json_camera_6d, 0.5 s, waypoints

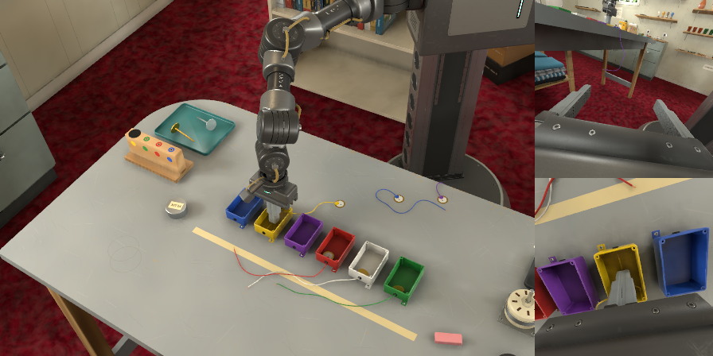R 17 98 1534, 3 74 68, -83 -36 43, 0. L 782 50 1661, -98 9 20, 8 -72 69, 110. Camera 2062, -8 -67 -73
{"right": {"position": [0.017, 0.098, 1.534], "rotation": [-0.555, 0.576, -0.601, -0.831, -0.358, 0.425], "gripper": 0.000}, "left": {"position": [0.782, 0.050, 1.661], "rotation": [-0.206, -0.690, -0.694, 0.076, -0.718, 0.692], "gripper": 0.110}}

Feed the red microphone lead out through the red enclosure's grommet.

{"right": {"position": [0.015, 0.104, 1.531], "rotation": [-0.548, 0.579, -0.604, -0.836, -0.352, 0.421], "gripper": 0.000}, "left": {"position": [0.783, 0.050, 1.661], "rotation": [-0.206, -0.690, -0.693, 0.076, -0.718, 0.692], "gripper": 0.110}}
